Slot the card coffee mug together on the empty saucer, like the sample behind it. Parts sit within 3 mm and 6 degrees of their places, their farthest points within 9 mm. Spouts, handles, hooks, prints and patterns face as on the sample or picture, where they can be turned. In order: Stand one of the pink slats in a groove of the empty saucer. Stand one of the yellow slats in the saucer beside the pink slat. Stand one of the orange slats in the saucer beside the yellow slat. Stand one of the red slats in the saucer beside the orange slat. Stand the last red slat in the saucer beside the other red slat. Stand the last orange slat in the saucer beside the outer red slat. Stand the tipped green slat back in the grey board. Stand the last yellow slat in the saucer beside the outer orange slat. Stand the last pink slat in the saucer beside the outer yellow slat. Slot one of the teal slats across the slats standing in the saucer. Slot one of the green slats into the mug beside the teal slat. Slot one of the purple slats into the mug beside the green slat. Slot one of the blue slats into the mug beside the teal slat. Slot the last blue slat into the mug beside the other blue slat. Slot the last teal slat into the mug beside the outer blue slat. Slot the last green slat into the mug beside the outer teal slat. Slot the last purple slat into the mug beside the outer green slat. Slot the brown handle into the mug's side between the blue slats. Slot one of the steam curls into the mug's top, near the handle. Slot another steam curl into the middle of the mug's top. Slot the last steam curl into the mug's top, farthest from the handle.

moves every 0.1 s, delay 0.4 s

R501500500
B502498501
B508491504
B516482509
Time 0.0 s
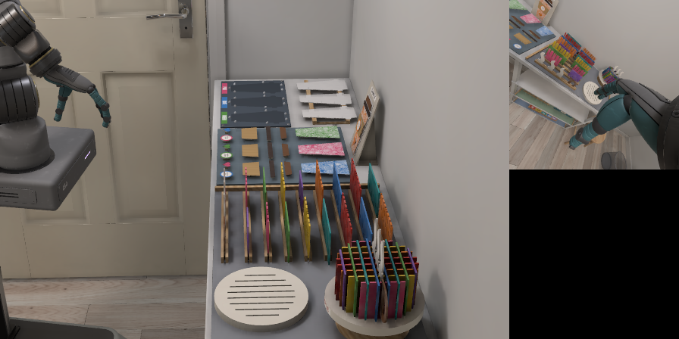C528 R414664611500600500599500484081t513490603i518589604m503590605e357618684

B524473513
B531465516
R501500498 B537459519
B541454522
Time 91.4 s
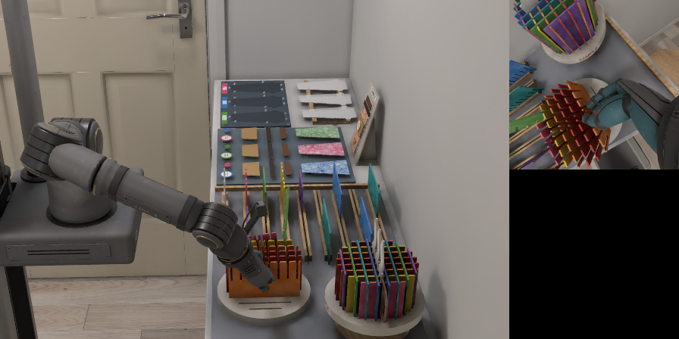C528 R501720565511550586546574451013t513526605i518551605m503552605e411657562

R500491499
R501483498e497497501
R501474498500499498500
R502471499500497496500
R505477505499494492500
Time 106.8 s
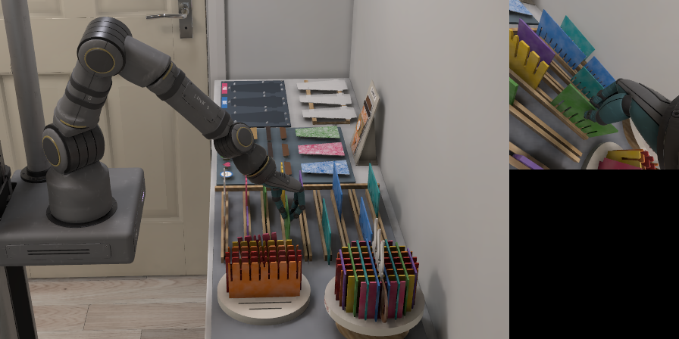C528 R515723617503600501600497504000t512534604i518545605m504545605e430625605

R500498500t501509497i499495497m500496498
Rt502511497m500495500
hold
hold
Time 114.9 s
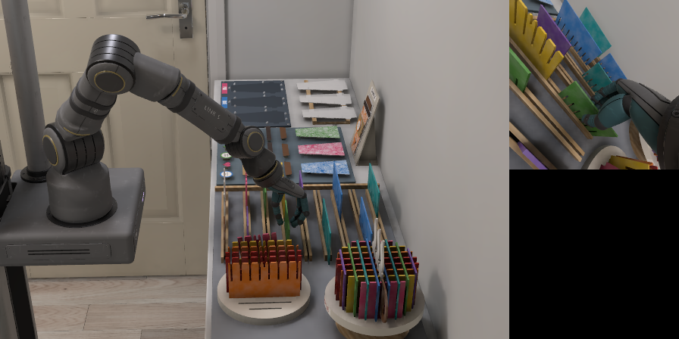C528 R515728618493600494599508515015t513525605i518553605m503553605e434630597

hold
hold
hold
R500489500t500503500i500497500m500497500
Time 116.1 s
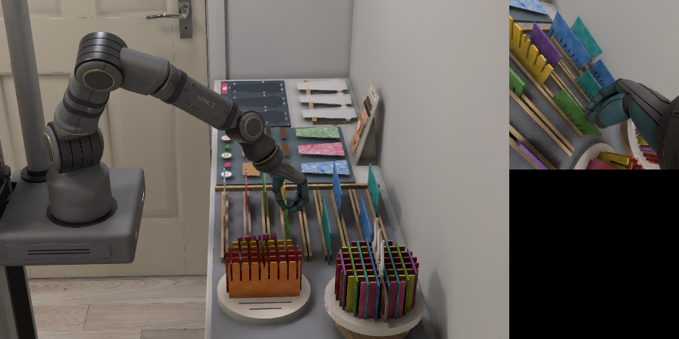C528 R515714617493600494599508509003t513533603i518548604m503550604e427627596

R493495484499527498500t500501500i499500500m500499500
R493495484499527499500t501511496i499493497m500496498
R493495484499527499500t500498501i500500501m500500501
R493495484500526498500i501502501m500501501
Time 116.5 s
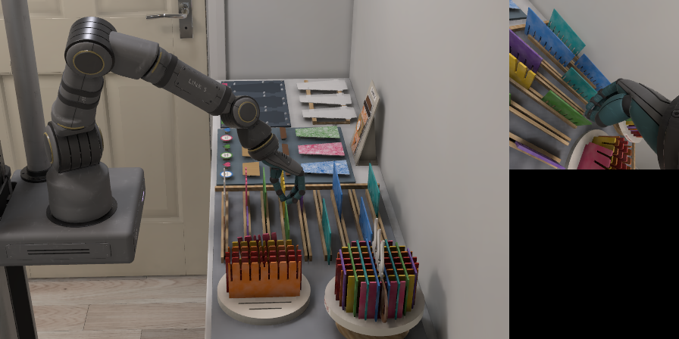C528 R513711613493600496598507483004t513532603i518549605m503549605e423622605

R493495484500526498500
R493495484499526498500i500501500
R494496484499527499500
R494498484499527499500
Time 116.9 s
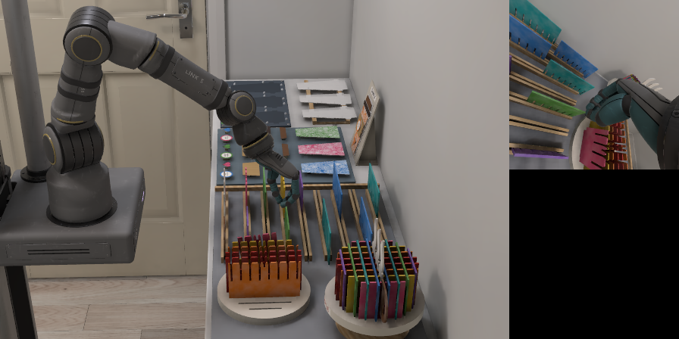C528 R511710609493600497591505459000t513535603i517547605m503548605e422621611

R494500484499526498500
R493501484499526498500e507504494
R493503484499526498500
R493504484500527499500
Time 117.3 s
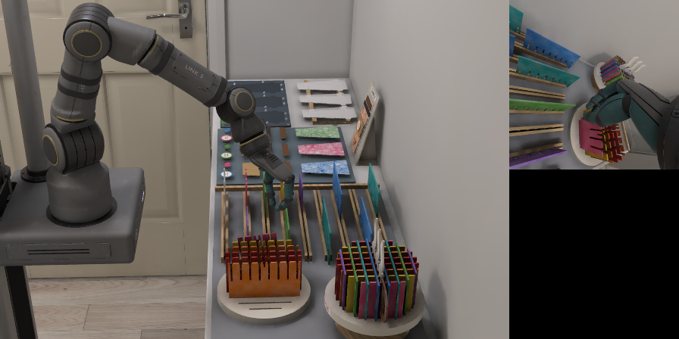C528 R509708604495600499576503435006t512530605i518549605m503549605e423621612

R493506484500527499500
R493507484499527499500
R493507484499526498500
R493507485499525498500
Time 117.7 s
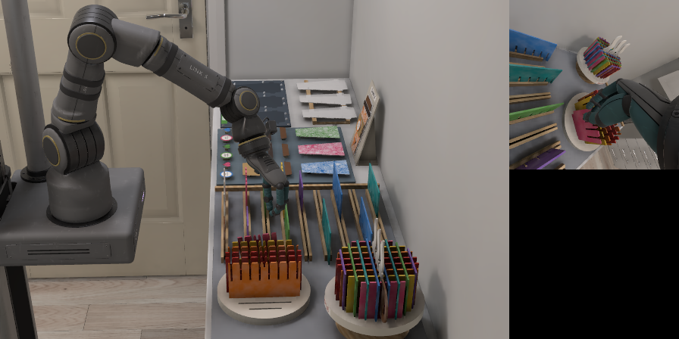C528 R506709599496600499554501416006t512530605i518549605m503549605e425622610

R494507486499524498500
R495506488500520499500
R496504491500515499500
R498502494500509500500
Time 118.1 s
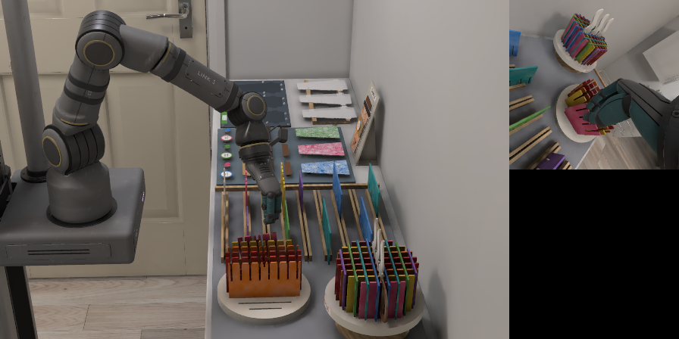C528 R504711594498600500528500404006t512530605i518549605m503549605e429624608

hold
hold
hold
R500500500
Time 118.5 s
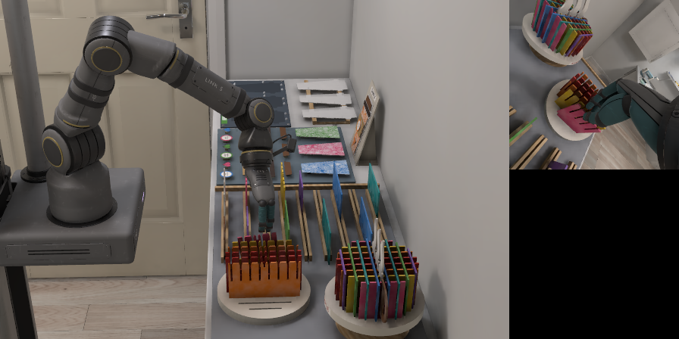C528 R503713590500600500507500400006t512530605i518549605m503549605e432625607

hold
Rt500503500i500497500m500497500
R500501500500501499500t500506500i500495500m500495500
Ri500495500m500495500
R500502499499501499500i500496500
R500503499499501499500i500498499
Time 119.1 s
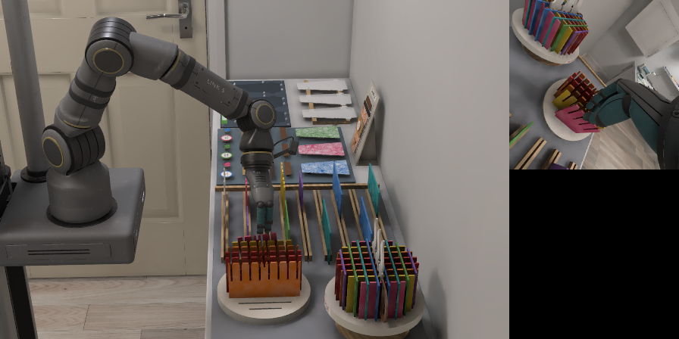C528 R503713590499600500504500400006t512530605i518549605m503549605e432626607

R501504500t501502499i500498499
R502506500m500499499
R503506500
R504506500m500499500
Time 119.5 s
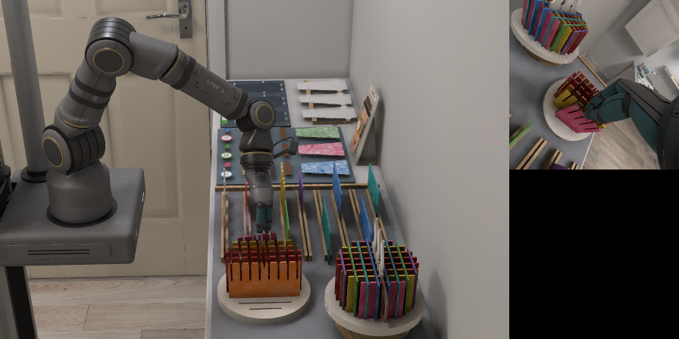C528 R503713590501600499503499400000t512535605i518544606m503544605e433626607

R505505501t500502500
R505506501
R505507501
R504507501
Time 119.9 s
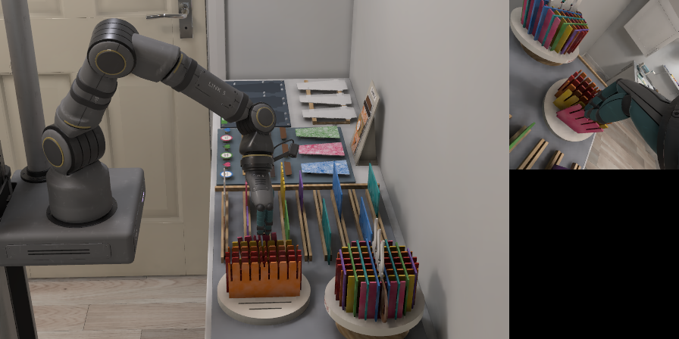C528 R503715590501600499503499400000t513535604i518544605m503543605e434626606

R503507502
hold
hold
R501504500
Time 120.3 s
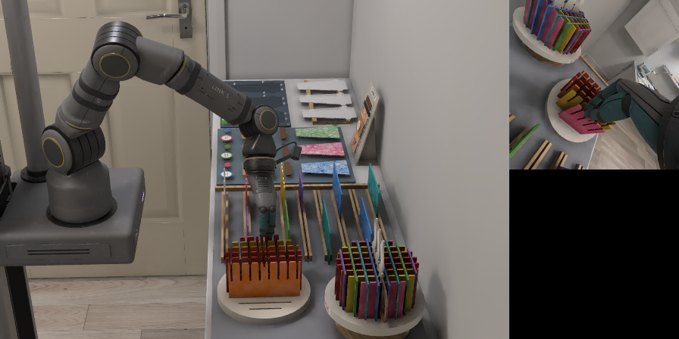C528 R505716590501600499503499400000t512535605i518544605m504541604e436628605

hold
hold
R501498499
R501493498
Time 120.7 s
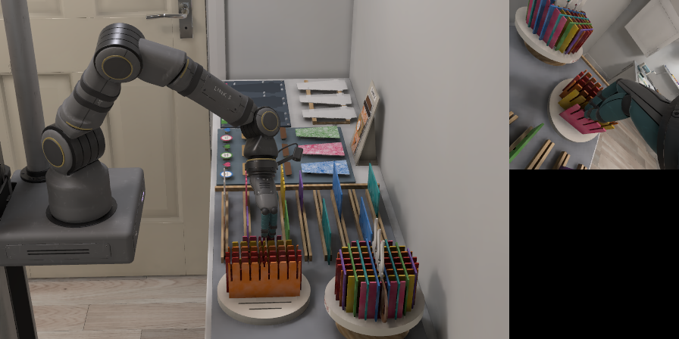C528 R505717591501600499503499400000t512535605i518544605m504540604e437628605

R501492492e494498497
R501493486e495499494
R501498485501499500500i500498500
R501504488
R501508494
R500509498t500503499
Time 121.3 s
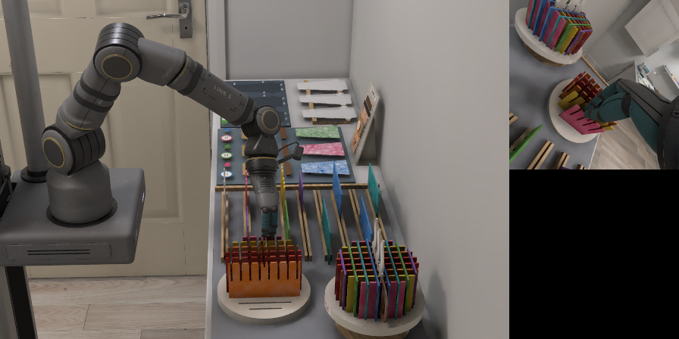C528 R505716590501600499503499400000t512535605i518544605m503542605e435628605

hold
R500505500
Rm500501501
hold
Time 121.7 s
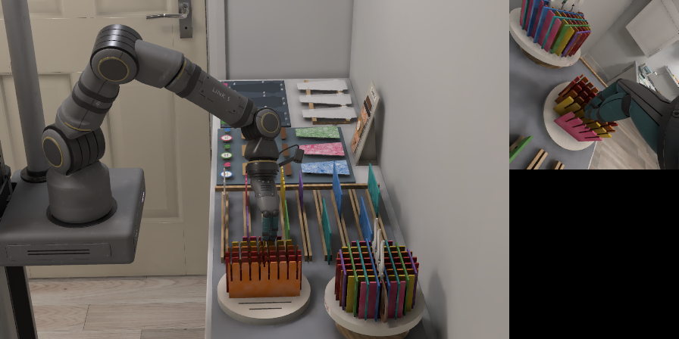C528 R506716586501600500504500400000t512535605i518544606m503542605e436628603

hold
R500493501t500502499m500502501
R500483503500498500500t500498500i500503500m500506502
R501479512500492500500t500494500i500507500m500509501
R503480523500485500500t500492500i500508500m500509501
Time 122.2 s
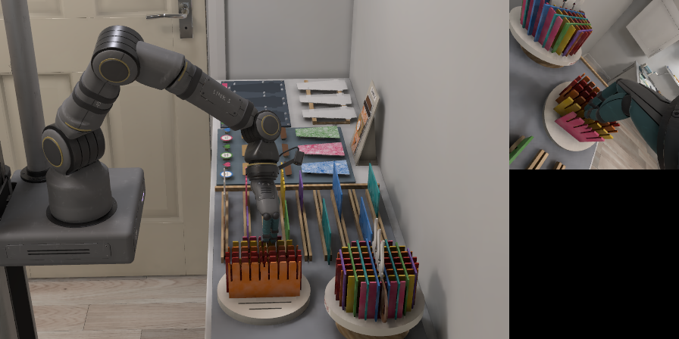C528 R506717586501600500504500400000t512535605i518544606m504540604e436628603

R504486532500479500500
R505491537500476500500
R505494539500475500500m500501500
R505496539500475500500
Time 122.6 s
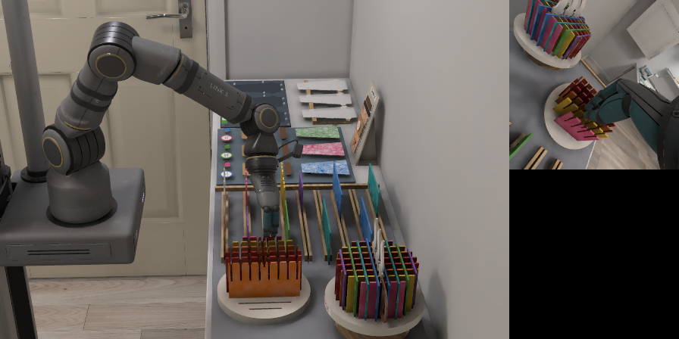C528 R506711590501600500513500401008t512529605i518550606m504550605e433626606

R505498539500475500500
R505499539500475500500
R505501539500474501500e495497505
R505502539500474501500
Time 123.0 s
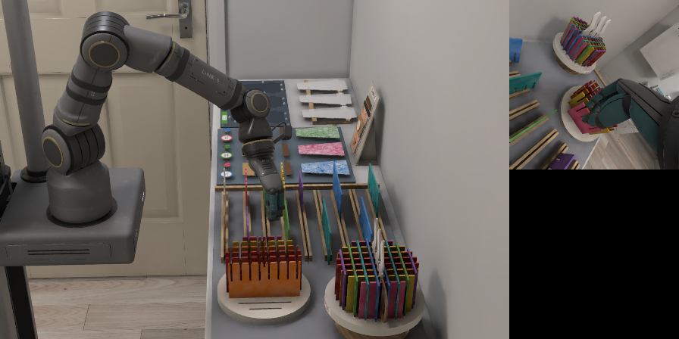C528 R507710601501600500536500407012t512527605i518552606m504551606e429623610

R506503539500474500500
R506504539500475500500
R506505539500475500500
R505506540501475500500
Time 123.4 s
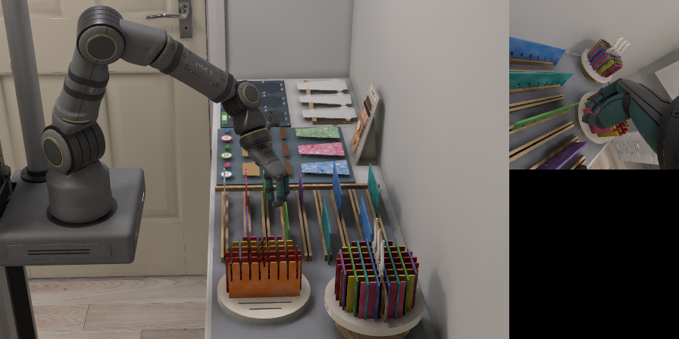C528 R509710613500600500560499420012t512527605i518552606m504551606e427622613

R505507539501474500500
R505507539501474500500
R505506539500474500500
R505506539500475500500e511505495
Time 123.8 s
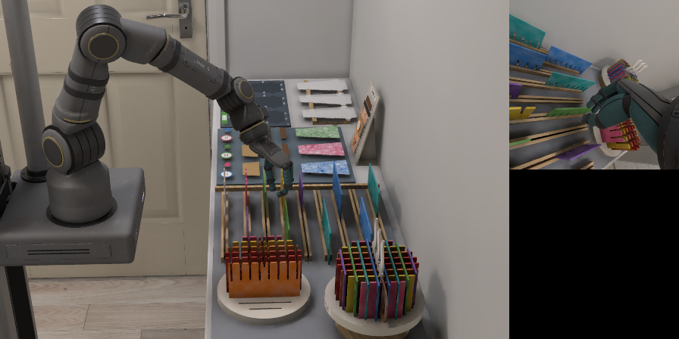C528 R510711626500600499580499439012t512527605i518552606m504551606e427622614

R505506539500475500500
R506506539500475500500
R505506538501475500500
R505506535501477500500
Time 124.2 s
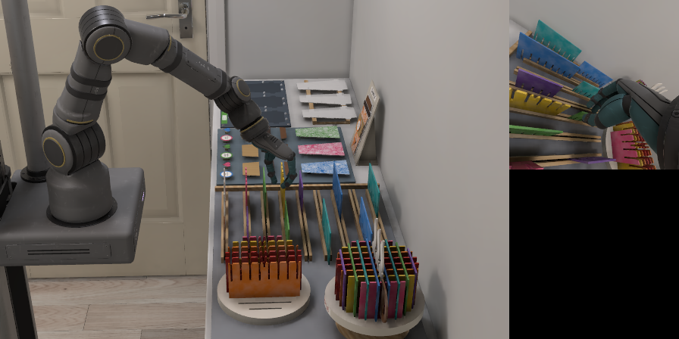C528 R512714640500600499594500467012t512527605i518552606m504551606e429623613

R504505529501481500500
R503504521500486500500
R502502512500491500500
R501501506
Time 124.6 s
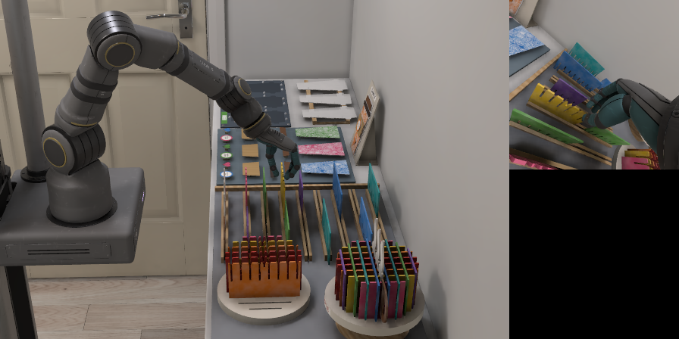C528 R513716652500600500600500493012t512527605i518552606m504551606e434625612

hold
hold
hold
R500507499
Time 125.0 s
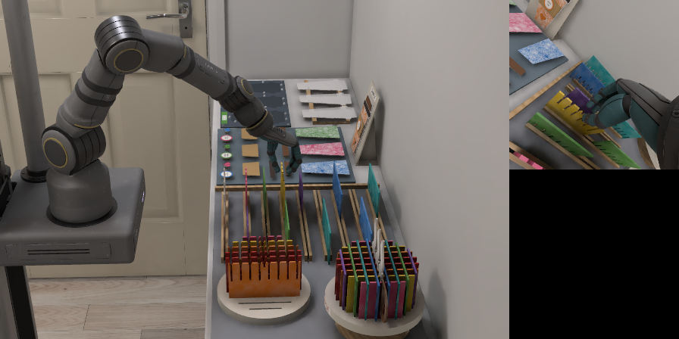C528 R514716656500600500600500503012t512527605i518552606m504551606e437626611

R500514499
R500520500
R500520499
R500515500
hold
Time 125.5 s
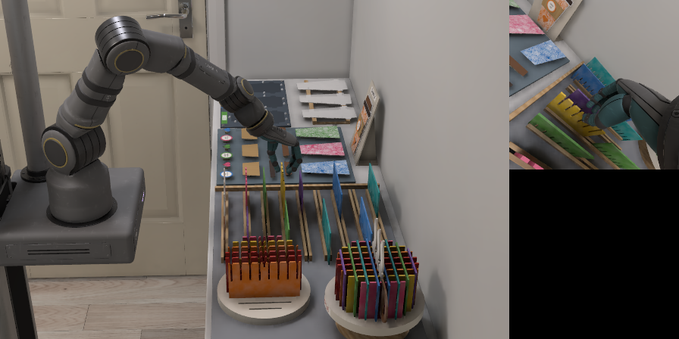C528 R514717656500600500600500503012t512527605i518552606m504551606e437627611

R500503499
hold
hold
Rt501508500i500495500m500494500
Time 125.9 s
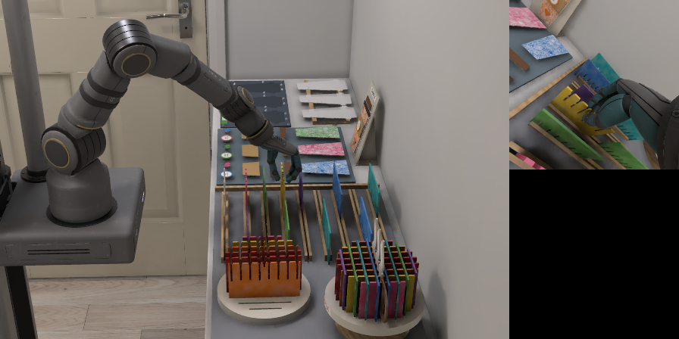C528 R514723656500600500600500503012t512527605i518552606m504551606e441629612

Rt501508499i500492498m500492498
hold
hold
Rt500504499i499496499m500497498
Rt500506498i499495499m500496497
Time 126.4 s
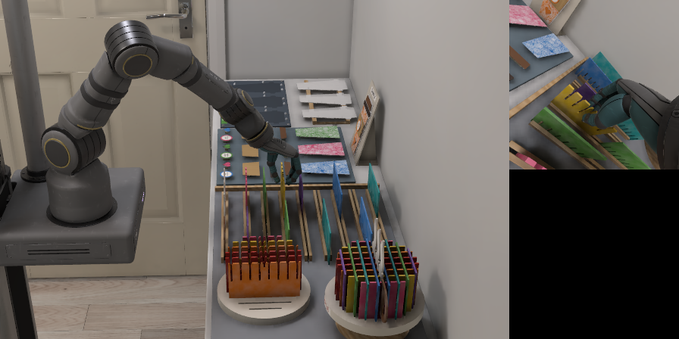C528 R514723656500600500600500503007t513530605i518550606m504549606e441629612

Rt500508498i499493499m500495497
Rt500510497i499493499m500494498
Rt501512496i499493498m501494498
Rt501514495i500493497
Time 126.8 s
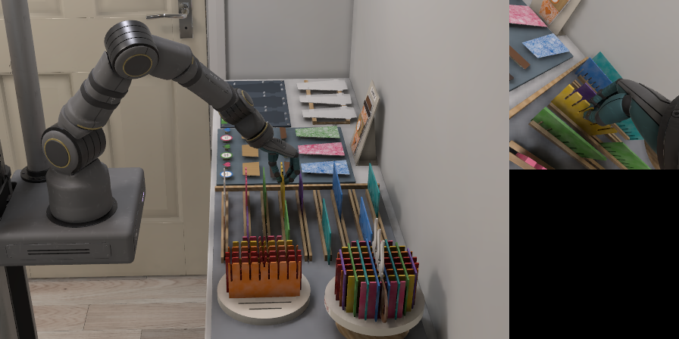C528 R514723656500600500600500503000t513532605i518545604m503545604e441629612

hold
hold
R500490500e495498497
R500479500
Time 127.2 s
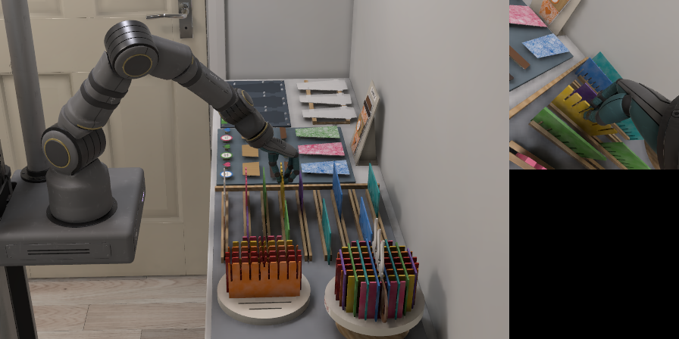C528 R514723656500600500600500503000t513532605i517543605m504543604e441629612

R500462499
R500450498500501500500
R499443492500506500500e467483502
R497444485500512500500e464484505
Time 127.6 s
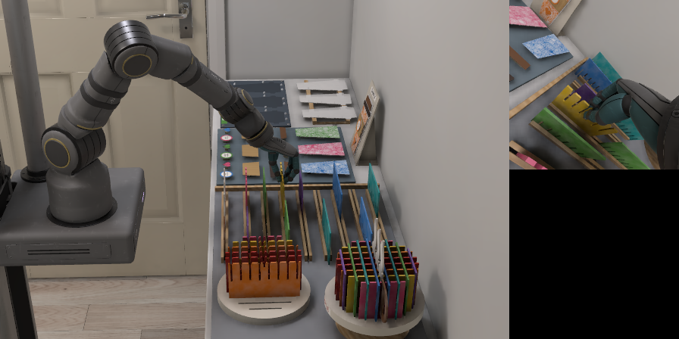C528 R514720656500600500600500503000t513533605i518543605m504544604e439628611

R495457476500518501500e467486510
R493471470500522501500e471488514
R493482466500524501500
R493488463500526500500
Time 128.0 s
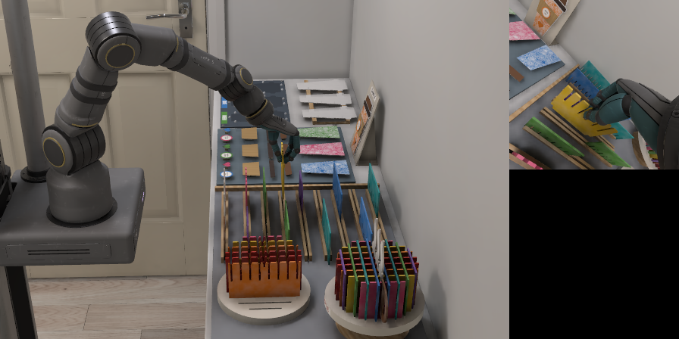C528 R513703653501600500600499496000t513533605i518543605m504544604e430623612

R493491459500526500500
R493493455500526500500
R493495450500526500500
R493497446500526500500
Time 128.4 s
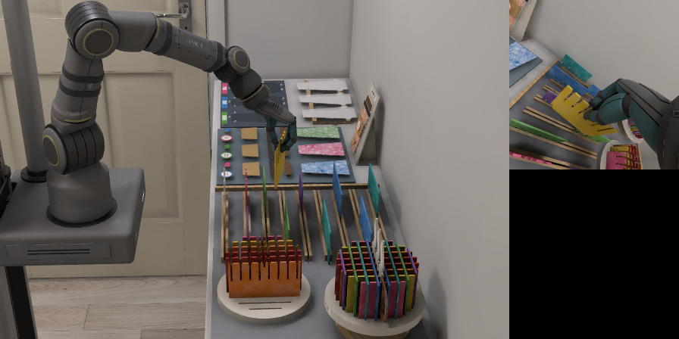C528 R512697644500600500596500474000t513533605i518543605m504544604e421620616

R493498443500526500500
R494499440500526500500
R494499439499526500500
R494500437499526500500
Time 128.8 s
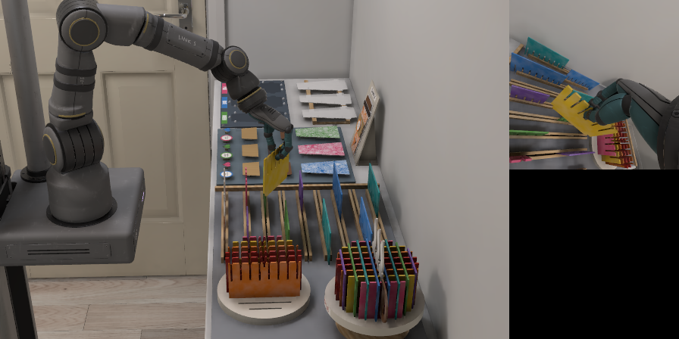C528 R509695627500600500583500445000t513533605i518543605m504544604e416618621

R493501437499526501500
R493501437500526500500
R493501437500527500500e510505474
R494500437500527500500
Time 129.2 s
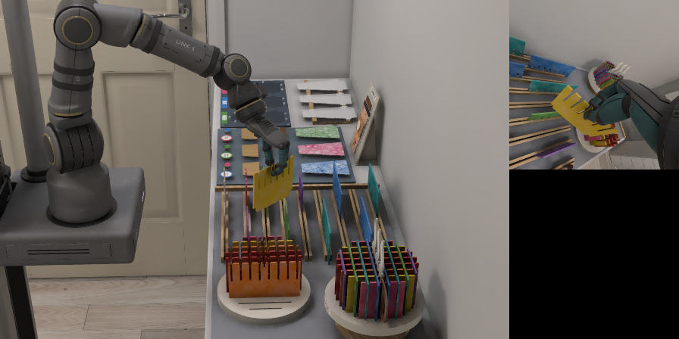C528 R508695611500600500567500426000t513533605i518543605m504544604e416618620

R494501437499526500500
R494501438499526500500
R493501440499525500500
R494501443500524500500
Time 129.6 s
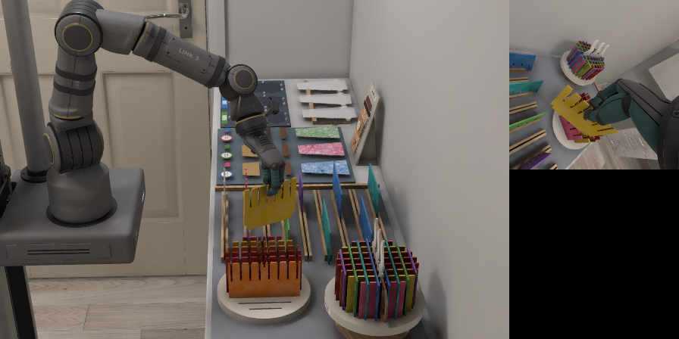C528 R505695589500600501540500408000t513533605i518543605m504544604e419620613

R495500453500519500500
R496500465500515501500
R498500479
hold
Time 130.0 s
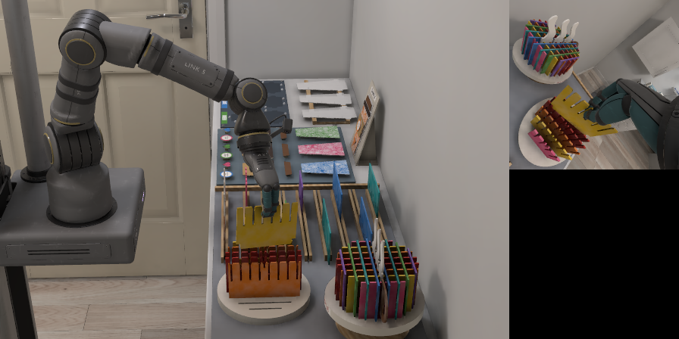C528 R503696570500600500514500401000t513533605i518543605m504544604e423622604

hold
R500500499
hold
hold
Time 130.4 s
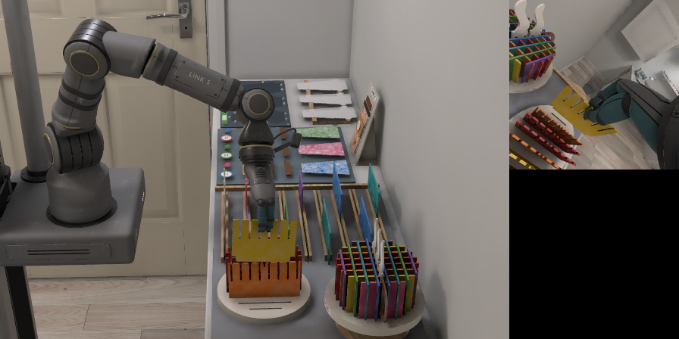C528 R503696563500600500504500400000t513533605i518543605m504544604e425625600

R500504498500500497500
R499511497502499495500
R499524497502499494500e498502493
R499535498
R500544499
R501547499
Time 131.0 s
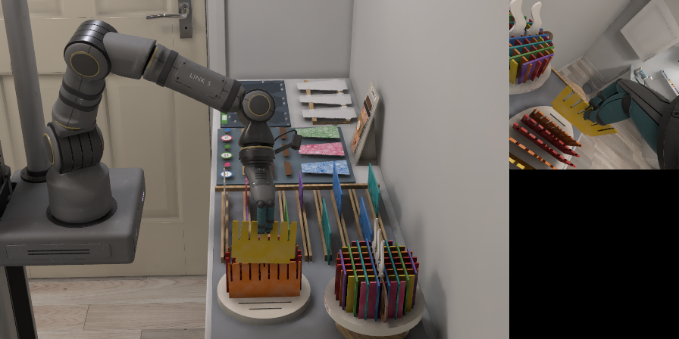C528 R503696563501600500504500400000t513533605i518543605m504544604e425624600

R500542500
R500534501
R500521501
R500511500
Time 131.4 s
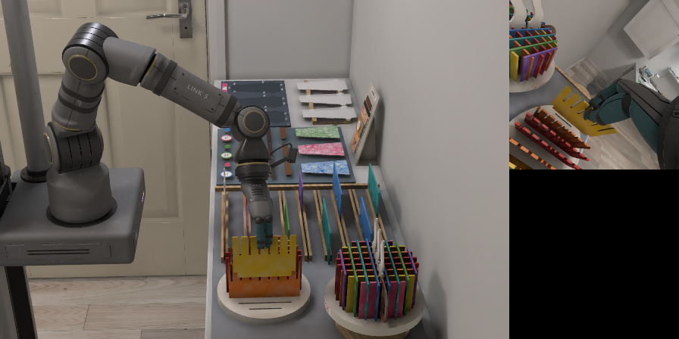C528 R503709562505600502505502400000t513533605i518543605m504544604e427627597

hold
hold
hold
R501500500
